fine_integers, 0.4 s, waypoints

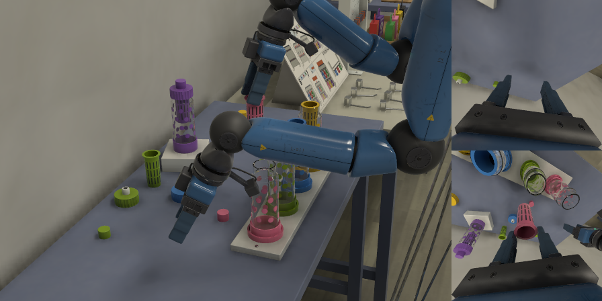R 485 70 283, 29 19 -94, -56 83 0, 44. L 526 350 116, 45 12 -89, -28 96 -1, 62. Base. Camera 2 1284 793, 37 -82 -44, -92 -39 -4
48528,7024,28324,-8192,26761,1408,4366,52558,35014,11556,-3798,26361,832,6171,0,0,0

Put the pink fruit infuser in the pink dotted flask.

42169,18633,29521,-11803,25593,2093,3372,52711,35418,11425,-3939,26349,992,6171,6,8,3
